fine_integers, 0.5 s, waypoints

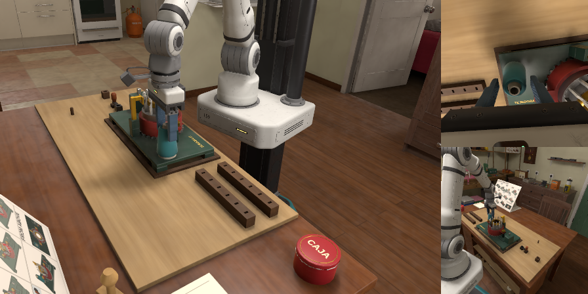R 504 125 112, 0 0 -100, -31 -95 0, 58. Camera 1035 734 527, -67 -55 -49, -65 75 5
50434,12469,11180,-31011,4884,12,5756

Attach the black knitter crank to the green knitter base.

49957,11080,17537,-31146,3934,14,5756
